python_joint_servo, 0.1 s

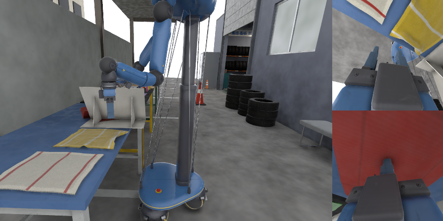R joints -1 25 42 0 -67 -147, 549 -208 816, 1 0 -100, 54 84 1, 0. L joints 50 3 106 0 -109 -34, 317 496 992, 0 0 -100, 26 -96 0, 50. Torso joints 841. Base. Camera 85 1308 1232, -4 -97 -26, -100 3 3
right.servo_j([-0.015, 0.443, 0.738, 0.002, -1.174, -2.560])
right.gripper.move(0.000)
left.servo_j([0.864, 0.052, 1.856, -0.005, -1.910, -0.598])
left.gripper.move(0.050)
torso.move(0.841)
base.move(0.000, 0.000, 0.000)

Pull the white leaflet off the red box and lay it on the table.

right.servo_j([0.035, 0.473, 0.665, 0.000, -1.143, -2.592])
left.servo_j([0.859, 0.053, 1.857, -0.007, -1.911, -0.594])
